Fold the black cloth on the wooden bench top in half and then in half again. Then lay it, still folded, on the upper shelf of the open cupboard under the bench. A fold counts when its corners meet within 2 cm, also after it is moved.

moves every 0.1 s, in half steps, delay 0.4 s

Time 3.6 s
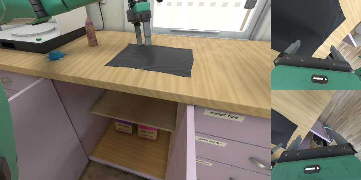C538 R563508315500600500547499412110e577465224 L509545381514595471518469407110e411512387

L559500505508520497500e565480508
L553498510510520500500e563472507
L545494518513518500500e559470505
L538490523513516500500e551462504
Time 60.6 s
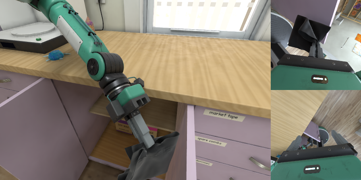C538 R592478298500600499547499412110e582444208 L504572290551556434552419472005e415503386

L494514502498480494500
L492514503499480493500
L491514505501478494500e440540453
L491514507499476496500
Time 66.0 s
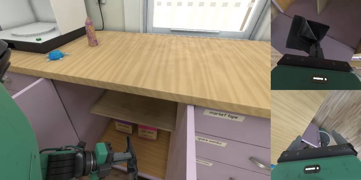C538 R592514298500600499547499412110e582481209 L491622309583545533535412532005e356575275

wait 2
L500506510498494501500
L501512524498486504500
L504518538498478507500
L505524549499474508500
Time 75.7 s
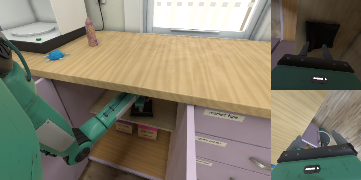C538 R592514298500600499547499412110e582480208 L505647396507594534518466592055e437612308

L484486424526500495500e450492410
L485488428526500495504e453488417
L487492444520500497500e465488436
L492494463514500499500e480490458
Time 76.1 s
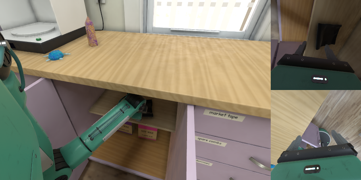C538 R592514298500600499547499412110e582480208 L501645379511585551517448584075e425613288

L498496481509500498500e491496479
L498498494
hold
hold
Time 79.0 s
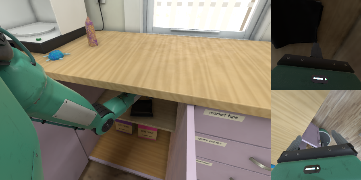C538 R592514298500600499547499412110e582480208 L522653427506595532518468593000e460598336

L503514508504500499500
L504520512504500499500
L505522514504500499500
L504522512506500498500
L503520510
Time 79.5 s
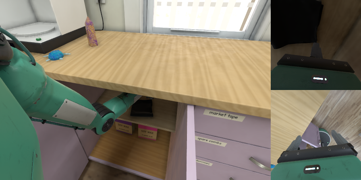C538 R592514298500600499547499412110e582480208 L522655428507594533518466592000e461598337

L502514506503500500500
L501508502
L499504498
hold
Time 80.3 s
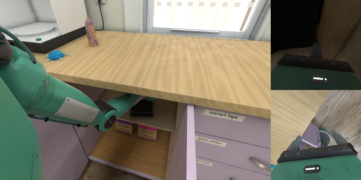C538 R592514298500600499547499412110e582480208 L524662431507593536518463591000e463596338

hold
L499494498
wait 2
L500498497
hold
L500498500
L500500500
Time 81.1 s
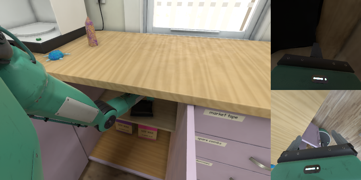C538 R592514298500600499547499412110e582480208 L524662431507593536518463591000e463597338

L500502500
L500502500
L498500501
L498502501
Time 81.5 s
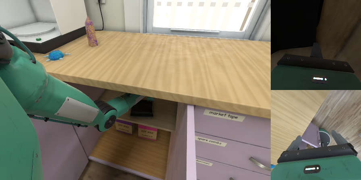C538 R592514298500600499547499412110e582480208 L524662431507593536518463591000e463596339

hold
hold
hold
L499502498
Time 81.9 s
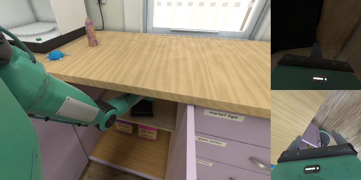C538 R592514298500600499547499412110e582480208 L524663432507593536518463591000e463596339

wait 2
L498490494
L496476488500500500510
L493462478497500500507
L490452470496500501509
L488458469496502501500
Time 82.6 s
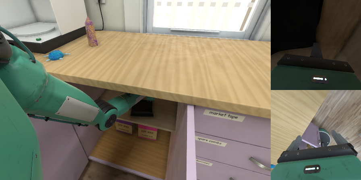C538 R592514298500600499547499412110e582480208 L524662431507593536518463591000e463596339

L491470472494502502500
L495482484496500501500
L498494494
hold
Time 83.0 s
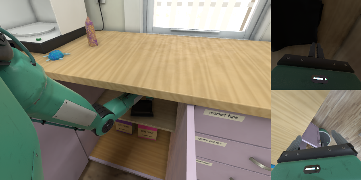C538 R592514298500600499547499412110e582480208 L522654426507594534519465592009e460600334

hold
hold
hold
L496494485502500499504
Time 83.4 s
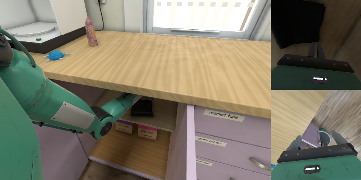C538 R592514298500600499547499412110e582480208 L521652424507594532519467593009e459600333

L491490469504500499513
L484488447507500499500
L480486432509500498509
L477486422509500498500e456532433
L477486419512500499509e453528430
L478486416513500497500e453526423
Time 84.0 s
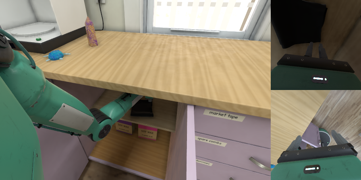C538 R592514298500600499547499412110e582480208 L520651420507594534519465592022e456604327

L478486416513500497512e454522422
L477488414516500498500e453518420
L478488413518500497512e451512417
L478488413518500497500e452506416
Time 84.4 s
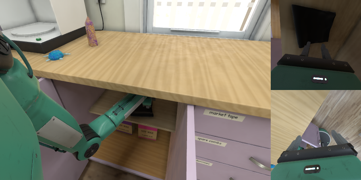C538 R592514298500600499547499412110e582480208 L515648403509591541518458589040e445611311

L478488416519498498511e452502416
L479490418520498497500e453496417
L480490422518500497504
L483492439513500497500
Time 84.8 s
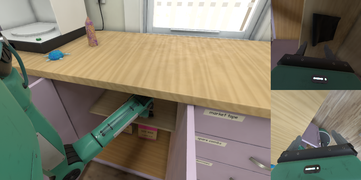C538 R592514298500600499547499412110e582480208 L510646385511585552517447583064e434613293

L488494459512500499500
L494498479
L499500493
hold
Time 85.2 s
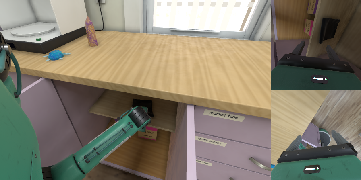C538 R592514298500600499547499412110e582480208 L506643367513577563515436575079e424612276

hold
hold
hold
hold
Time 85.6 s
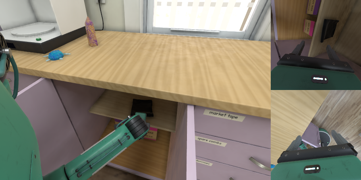C538 R592514298500600499547499412110e582481208 L505643363513574566515433573079e423611273

L498500501
hold
hold
hold
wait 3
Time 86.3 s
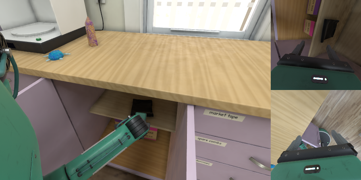C538 R592514298500600499547499412110e582480208 L505643364513574566515433573079e423611273

hold
hold
hold
hold
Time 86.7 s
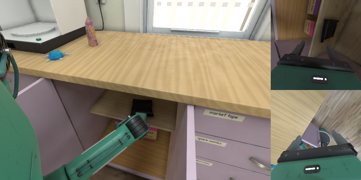C538 R592514298500600499547499412110e582480208 L505643364513574566515433573079e423611273

hold
hold
hold
hold
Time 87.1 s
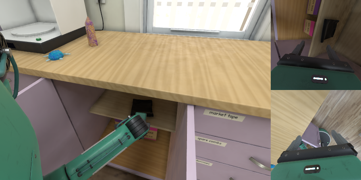C538 R592514298500600499547499412110e582480208 L505643364513574566515433573079e423611273

done
